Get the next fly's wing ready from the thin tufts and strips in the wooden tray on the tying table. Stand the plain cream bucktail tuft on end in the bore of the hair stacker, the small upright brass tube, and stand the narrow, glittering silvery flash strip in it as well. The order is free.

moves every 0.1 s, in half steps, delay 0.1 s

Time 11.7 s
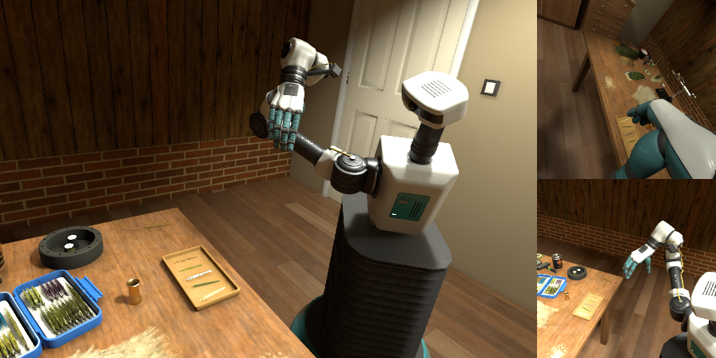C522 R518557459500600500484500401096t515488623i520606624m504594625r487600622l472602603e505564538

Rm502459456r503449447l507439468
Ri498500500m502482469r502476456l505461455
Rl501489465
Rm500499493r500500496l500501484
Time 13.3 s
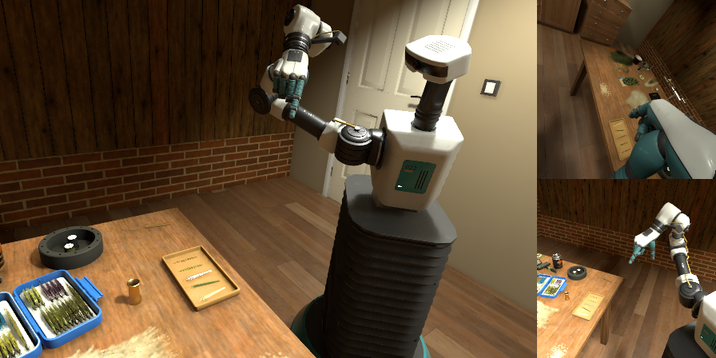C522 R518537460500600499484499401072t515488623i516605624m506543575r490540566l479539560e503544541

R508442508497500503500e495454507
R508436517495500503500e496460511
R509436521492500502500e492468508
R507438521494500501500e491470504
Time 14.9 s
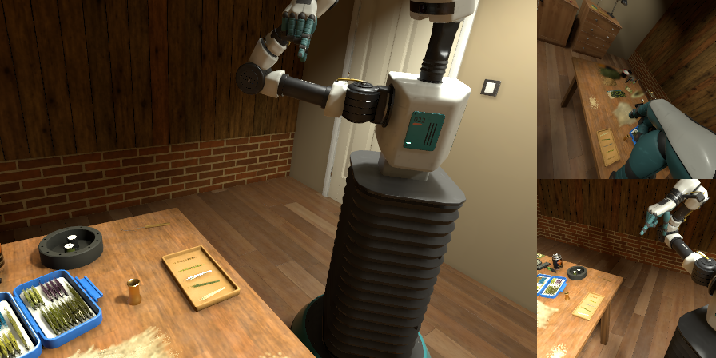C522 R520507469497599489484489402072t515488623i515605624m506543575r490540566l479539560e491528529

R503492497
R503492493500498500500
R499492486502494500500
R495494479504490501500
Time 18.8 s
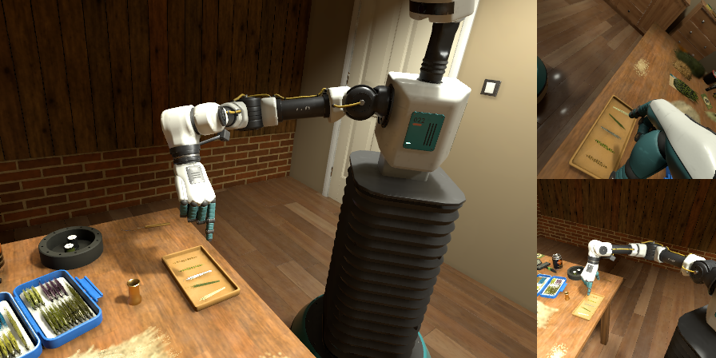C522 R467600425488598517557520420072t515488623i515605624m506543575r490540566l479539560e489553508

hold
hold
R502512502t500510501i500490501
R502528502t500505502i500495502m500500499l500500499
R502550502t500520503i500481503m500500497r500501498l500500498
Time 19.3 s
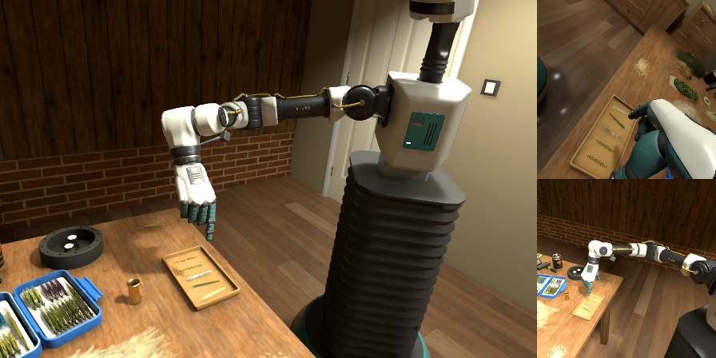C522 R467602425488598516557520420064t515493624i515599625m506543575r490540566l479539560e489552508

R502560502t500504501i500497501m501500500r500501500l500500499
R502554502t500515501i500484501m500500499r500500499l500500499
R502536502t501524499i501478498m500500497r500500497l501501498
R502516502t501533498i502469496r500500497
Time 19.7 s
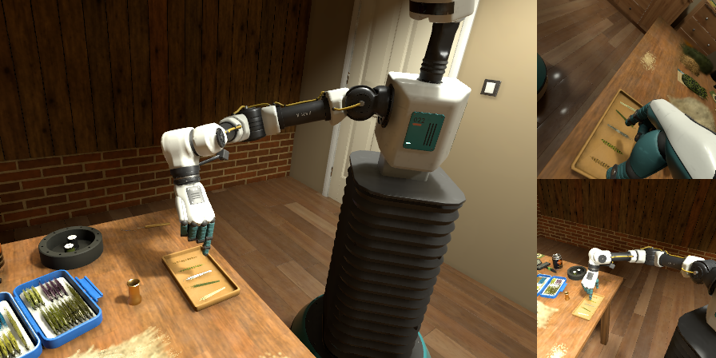C522 R467613425489598517557520420043t515506626i515585628m506543573r490540565l479539558e491561507

Rt500488498i499515497m500500502r500500502l500500502
R503496503m500500502r500500502l500500502
Rm500500502r500500502
Rm500500502r500500501l500500501
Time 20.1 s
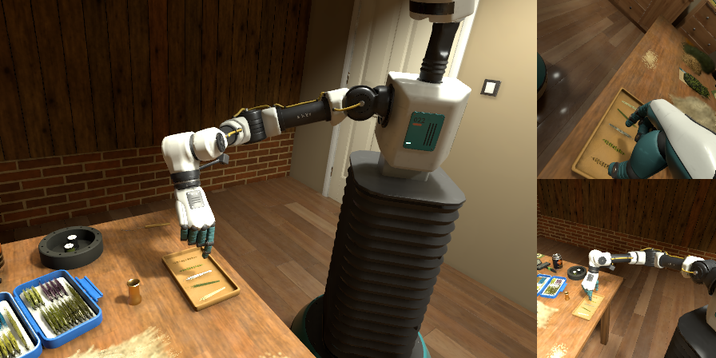C522 R467615425488598516557520420047t515505625i515590626m506543573r490540565l479539559e491562507

R502502502i500502500
R502516502m500500501e498514498
R502530502e494518501
R502536502e490514502
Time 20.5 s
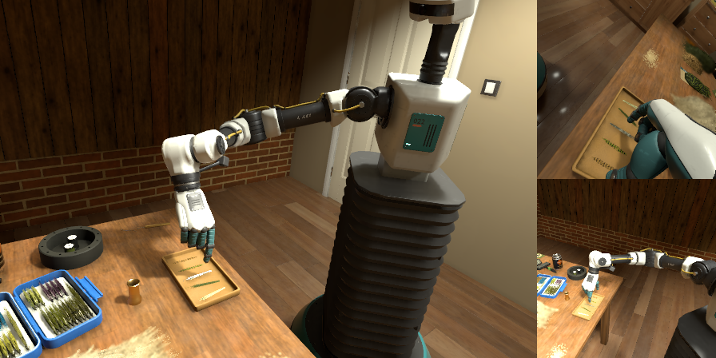C522 R467618425488598517557520420055t515499624i515595625m506543574r490540566l478539560e491563507

R500518500e490502502
R502502502e496494501
hold
hold
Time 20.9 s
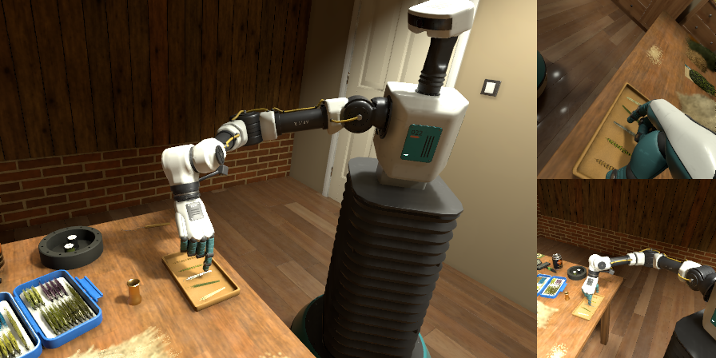C522 R467622425488598516557520420055t515499624i515594625m506543574r490540566l478539560e489564508

hold
hold
R490500492500500498500
R482506486
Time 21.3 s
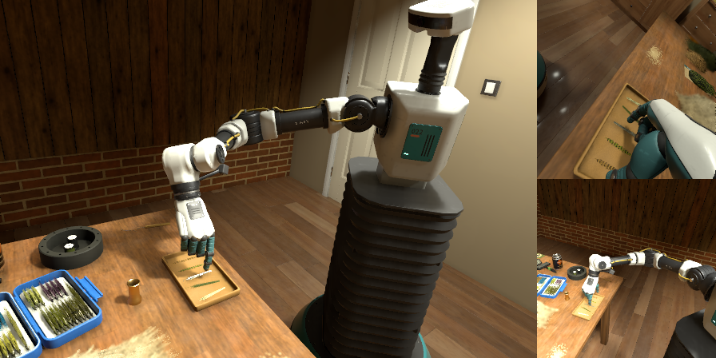C522 R467622425488598517557520420055t515499624i515594625m506543574r490540566l478539560e489564508

R489516488
R497520497
R500516502
R501508506
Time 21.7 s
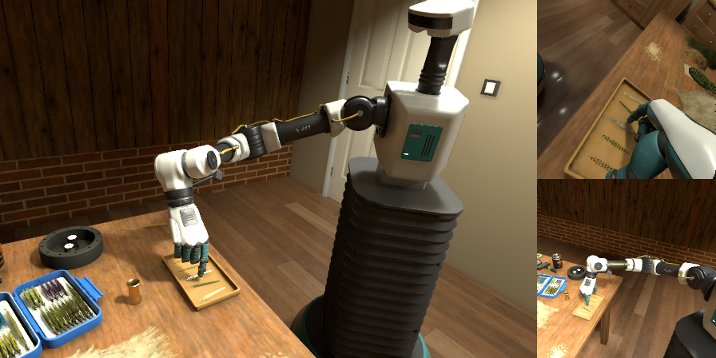C522 R464625423489598516557519420055t515499624i515594625m506543574r490540566l478539560e492574502

R496500511
R491498516
R488498521
R488496521
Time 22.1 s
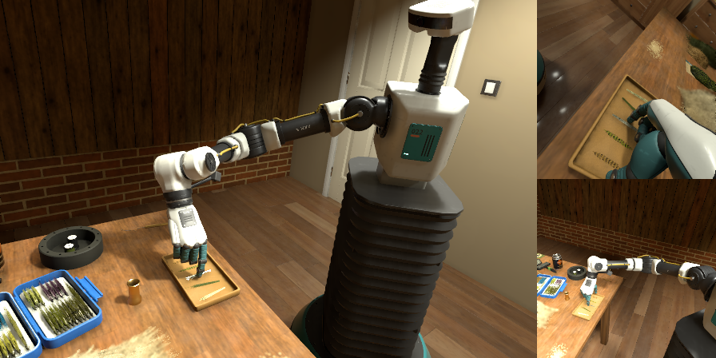C522 R463626425489598516557520420055t515499624i515594625m506543574r490540566l478539560e492573503

R495492513
R503488503
R507482496
R507478494
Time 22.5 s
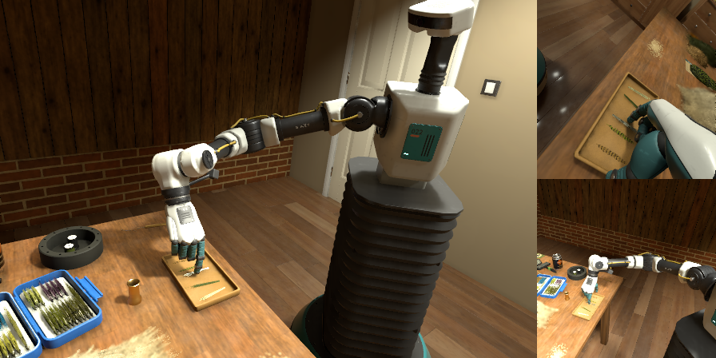C522 R462626427489598516557519420055t515499624i515594625m506543574r490540566l478539560e491570505

R506482499
R504490501
hold
hold
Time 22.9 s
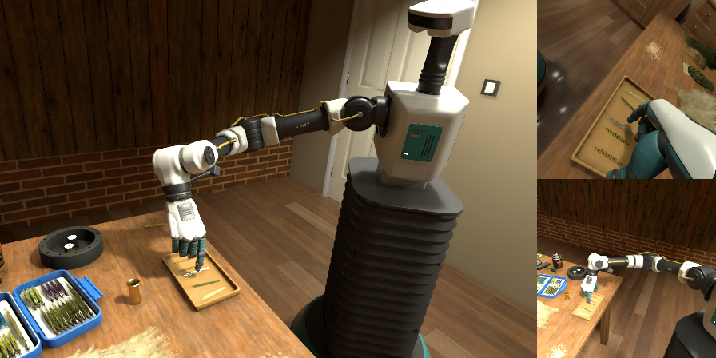C522 R462623426489598516557520420055t515499624i515594625m506543574r490540566l478539560e491569505

R503496497498498498500t500507498i500491494
R503494493495498497500t500512491i500488488
R502494489493498495500t500513485i501486483
R501496487493498495500t501510485i502490488
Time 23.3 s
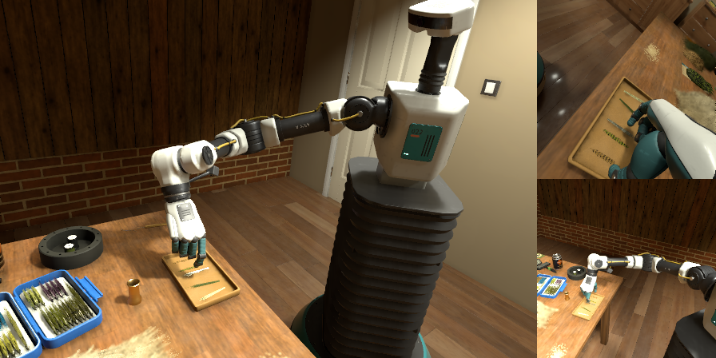C522 R462623424491599514558517420039t515509619i515583617m506543574r490540566l478539560e491570504

R502496483490498494500t501510490i501490494
R502496483490498494500t501511496i501490499
R502496483490498494500t501509499i501488500
R503498485490498494500t501510499i501492500
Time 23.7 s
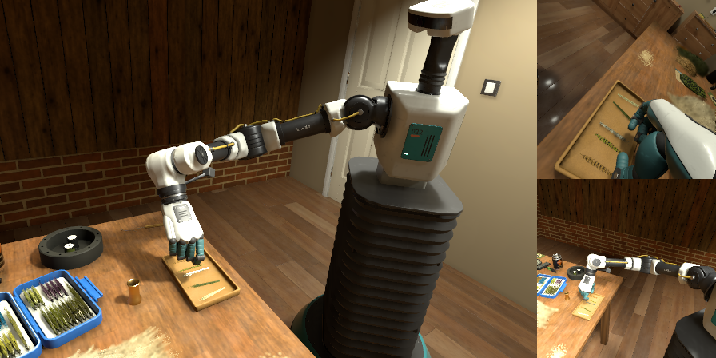C522 R462623421495600508560510420020t516522607i517570608m506543574r490540566l478539560e492573501

R503498485490498494500i501495500
R503496485490498494500i501497500
R503496487493500495500t500499500i500497499
R502496491495500497500t500502498i501491496m500500498r500500498l501500498
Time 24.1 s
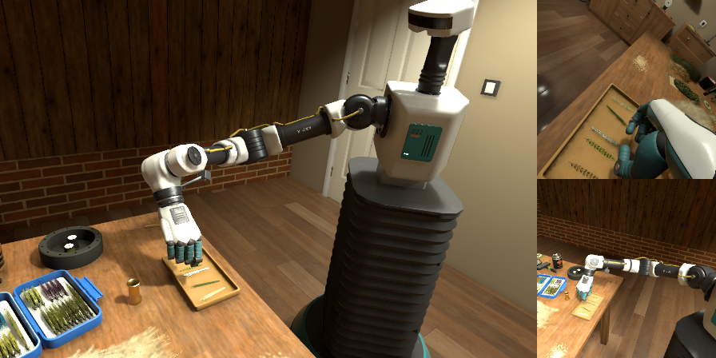C522 R462623417499600501561502421008t517530606i518563608m506543574r490540566l478539560e493575498

Rt500502500i500499500m500501500r500500499l501500500
Rt500502500i500499500m500500501r500500501
R502496502t500501501i499504502r500500501l500500501
hold
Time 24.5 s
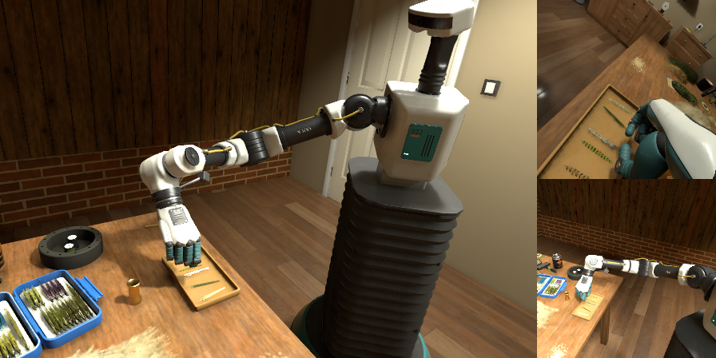C522 R462623416500600500561500421005t517532606i518560607m506543574r490540566l479539560e494576496

hold
R503504503
R503518503498504500500
R502532502498506500500
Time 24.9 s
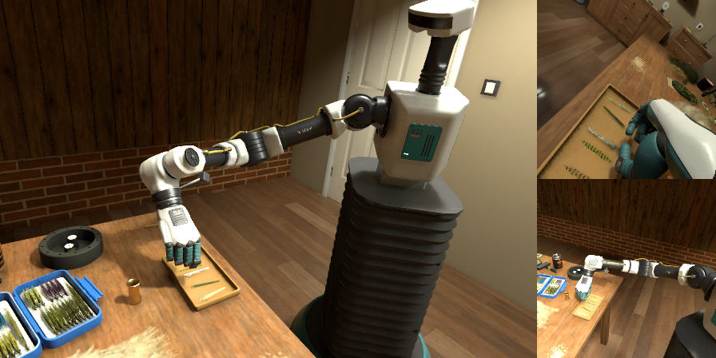C522 R462624416500600500561500421005t517532606i518561608m506543575r490540566l479539560e494577496

R502536502500506500500
R502534502500504500500
R502528502
R502520502
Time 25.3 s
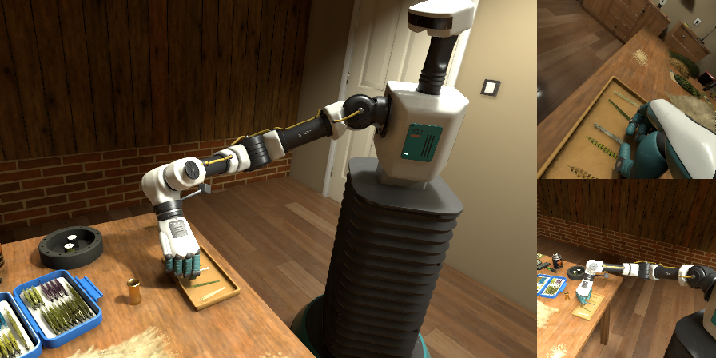C522 R462632415500600500558499418005t517532606i518561608m506543575r490540566l479539560e495580496

R505514503
R503510503
hold
R503508503
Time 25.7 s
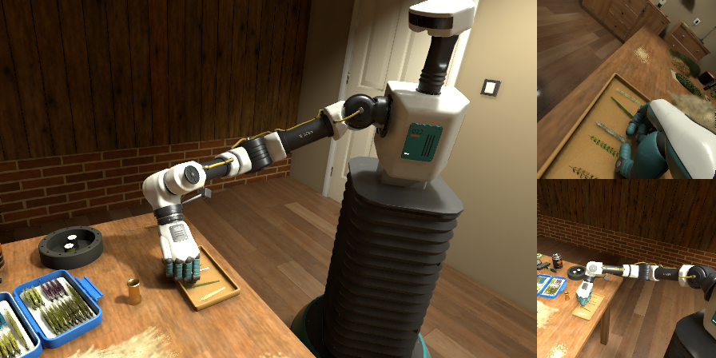C522 R462634415500600499558499418005t517532606i518561607m506543575r490540566l479539560e496581495

hold
Rt501500501
Ri500501502
hold
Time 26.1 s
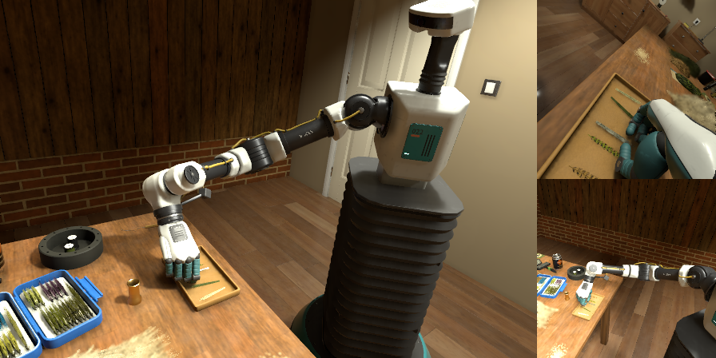C522 R462634415500600499558499418005t517533606i518561607m506543575r490540566l479539560e496581495

Rt501500502
Ri499501503
Rt500504501i500497502
R503508503i500496501
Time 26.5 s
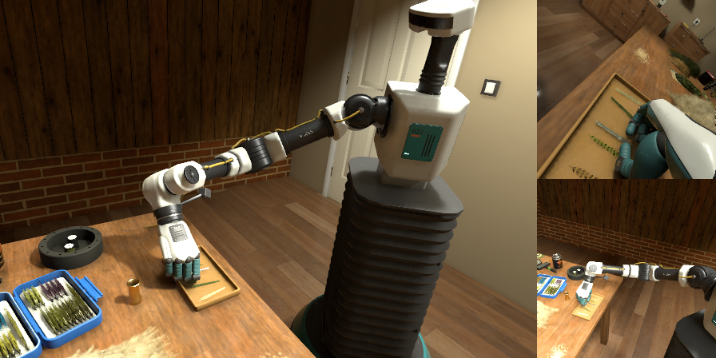C522 R462634415500600499558499418004t517533606i518561607m506543575r490540566l479539560e496581495

R503508503t500504500i500495500
R501506506
R501506506i500496501
Rt500501500i500496501
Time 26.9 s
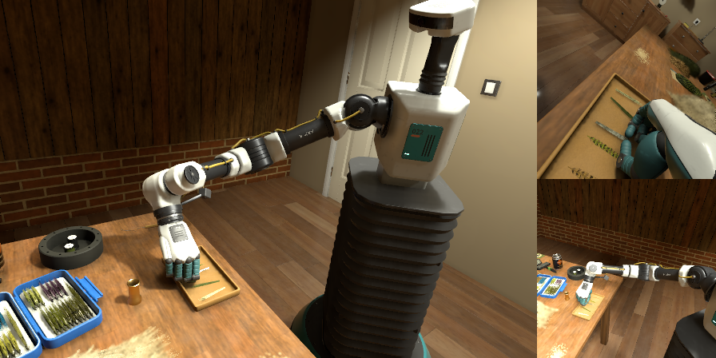C522 R462634415500600499558499418000t518537606i519557607m506543574r490540566l479539560e496581495

Rt500502500i500501501
R501508506t500501499i500498500
Rt501508495i501492496m500500497r500500497l500500498
Rt502514491i503486492
Rt502516490i503484491m500500497r500500497l501500497
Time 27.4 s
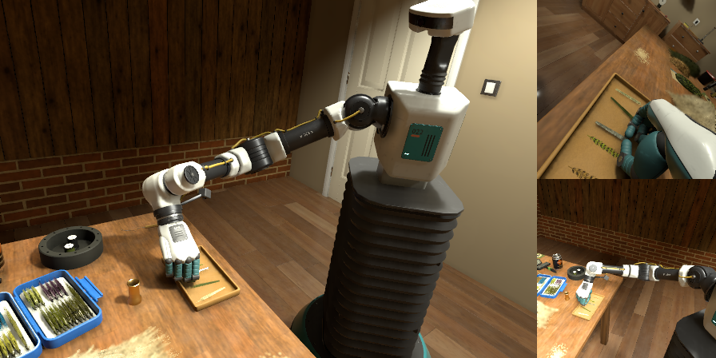C522 R462634415500600499558499418000t518538605i519556606m506543574r490540566l479539559e496581495

Rm500500497r500500497
Rt502517490m500500497r500500497l501501497
Rt502517489i503484490m500500497r500500497
Rm500500497r500500497l500500498
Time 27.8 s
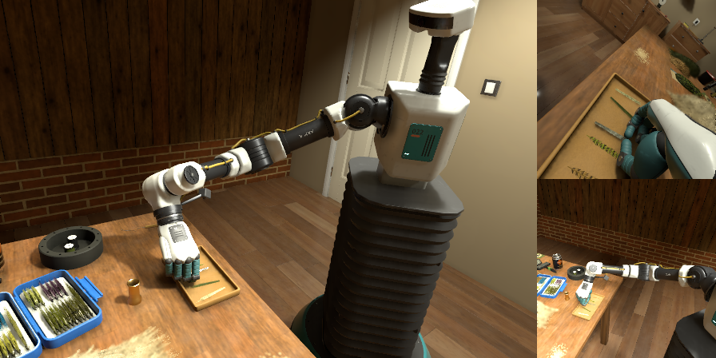C522 R462634415500600499558499418000t518538605i519555606m506543570r490540562l479540556e496581495

Rm500500497r500501497l500500498
R503504505
R503502505m500500497r500501498l500501498
R501494506
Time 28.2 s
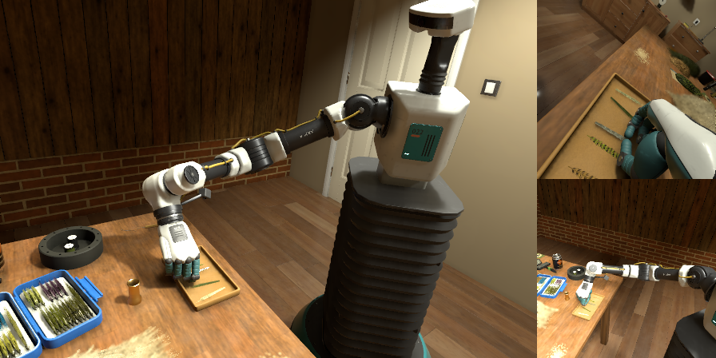C522 R462634415500600499558499418000t518538606i519555606m506543566r490541558l479540553e496581495

R503482503
R500460500501504506500m500501499r499501499l500501499
R496436493502512516500
R492420483501518524500
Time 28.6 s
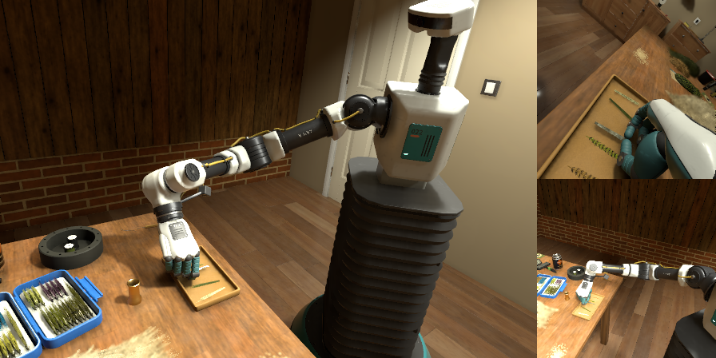C522 R462631415499600500557500418000t518538606i519555607m506544564r490541557l478541552e495580497

R486412473500522529500m500501499r500502499
R477416462501524531500
R469426454501524533500
R467440446503524532500
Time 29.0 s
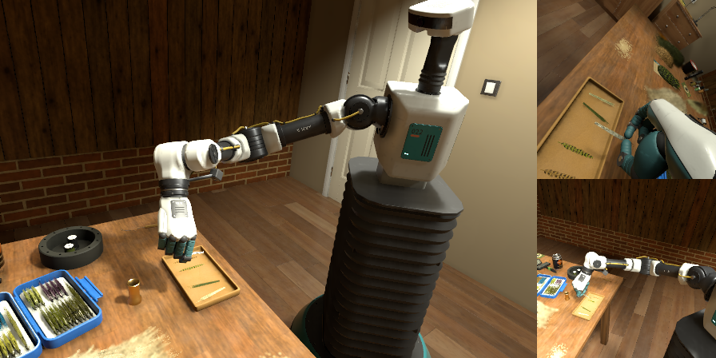C522 R458615410480598502543511410000t518538606i519555607m506545563r490543556l478542551e493575498

R465452444503524532500
R467462444501524533500
R468470448501524533500
R470478451504524534500
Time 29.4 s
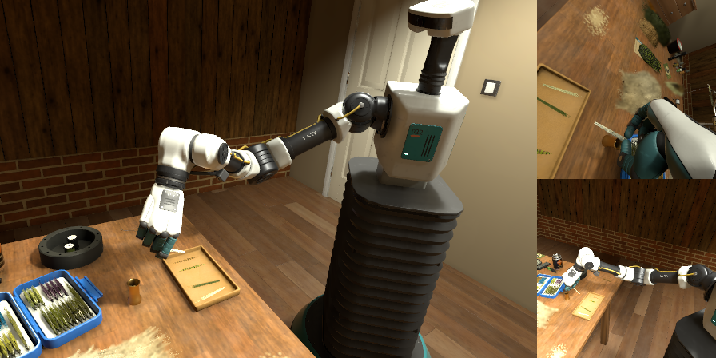C522 R449605399461592509524519405000t518538606i519555607m506545563r490543556l478542551e501583479

R474486457504524534500
R482492467503522532500
R489494480502518528500
R495496489503512520500
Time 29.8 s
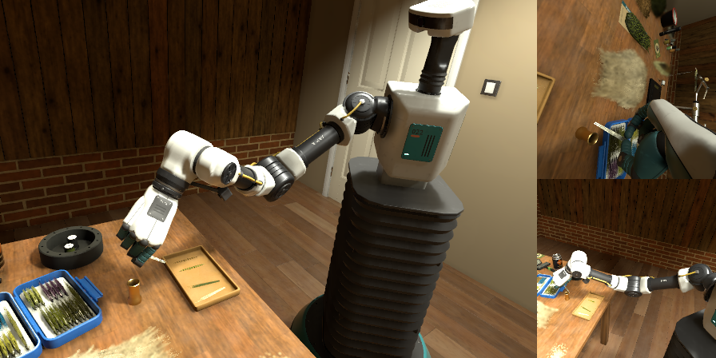C522 R443601390444581518502523403000t518538606i519555607m506545563r490543556l478542551e510586463

hold
hold
hold
hold
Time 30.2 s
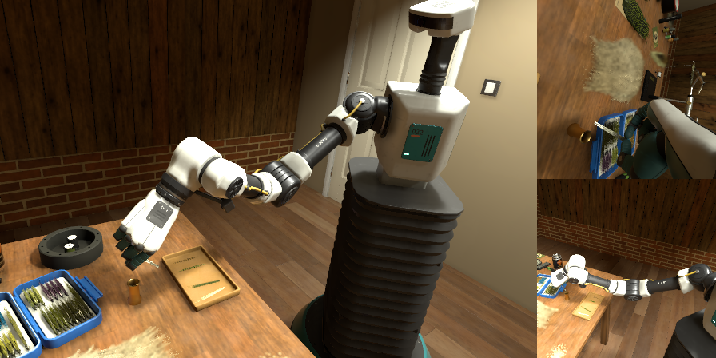C522 R441601389439576522495524403000t518538606i519555607m506545563r490543556l478542551e514587460

R504498501
hold
R502498502
R502498502
hold
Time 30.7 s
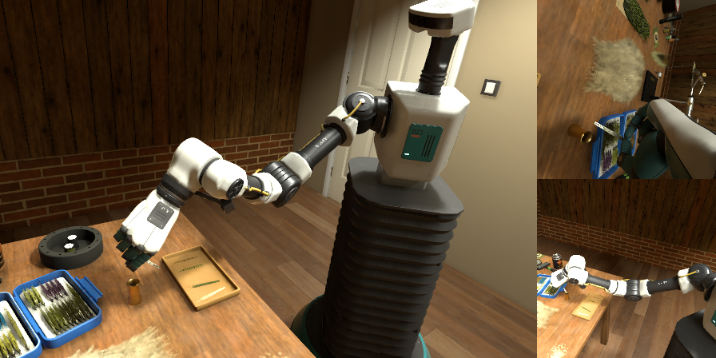C522 R442601389439576522495524403000t518538606i519555607m506545563r490543556l478542551e514587460

hold
R499494504500506508500
R494492508499512515500
R489494513501516522500
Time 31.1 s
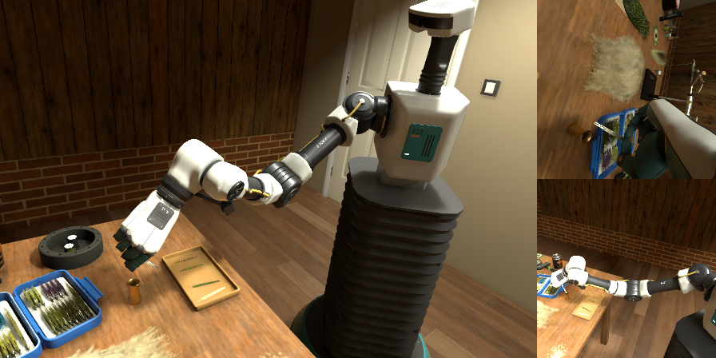C522 R441601389437574524492524403000t518538606i519555607m506545563r490543556l478542551e514588460

R485492514502520526500
R487496513500520529500
R491496512500520529500
R491500512500522529500
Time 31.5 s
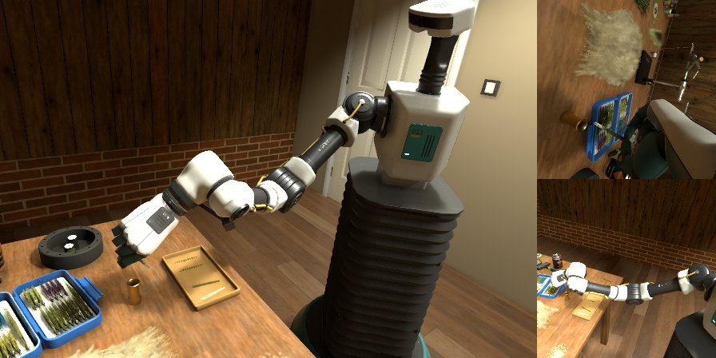C522 R438600392429562533475521406000t518538606i519555607m506545563r490543556l478542551e517591459

R492502512501522531500
R494506512503522530500
R498506509502520528500
R498506509500520529500
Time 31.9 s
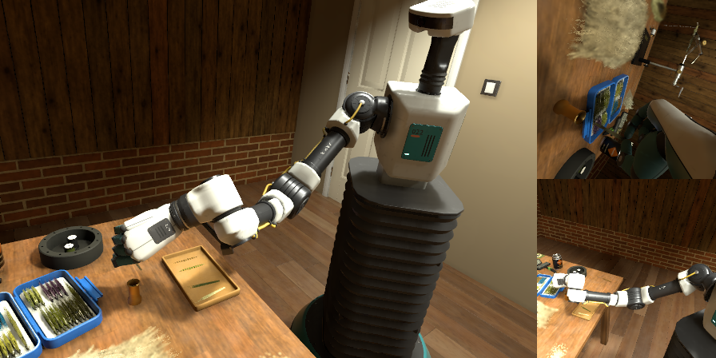C522 R435601394424547545457516411000t518538606i519555607m506545563r490543556l478542551e522595458

R500510508501520531500
R502514508501522531500
R505514505502520528500
R507512503501516522500
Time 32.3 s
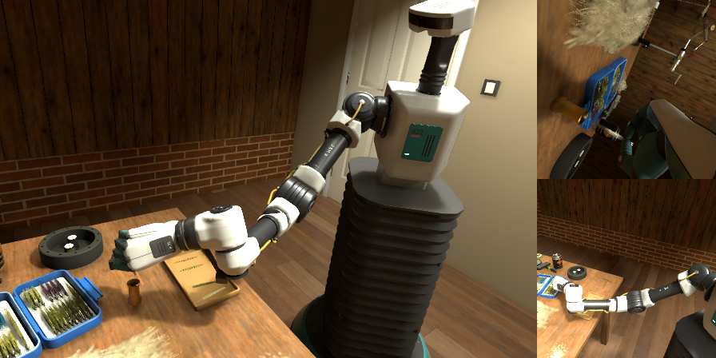C522 R435604396424531557442505419000t518538606i519555607m506545563r490543556l478542551e526596456

R509508502500512516500
R507502503500506510500
hold
hold
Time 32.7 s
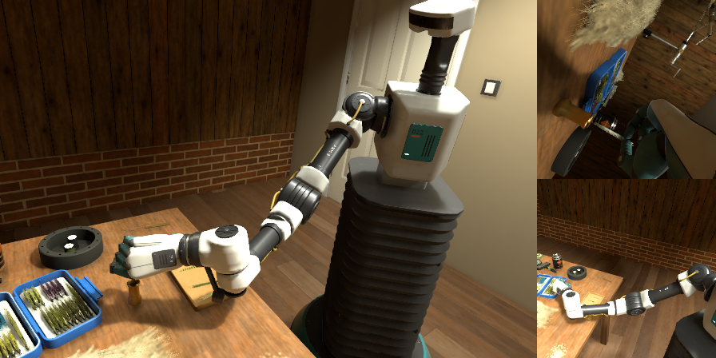C522 R436605396425523562436500423000t518538606i519555607m506545563r490543556l478542551e528595453

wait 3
R501494504
R501492504
hold
hold
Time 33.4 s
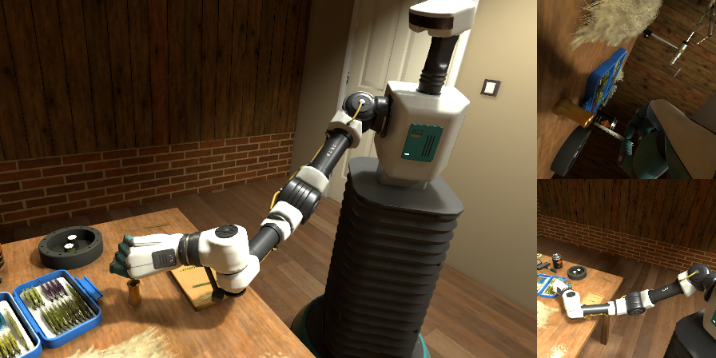C522 R436605396425523562436500423000t518538606i519555607m506545563r490543556l478542551e528595453

hold
R502498502
R502502502
R502504502
R502506502
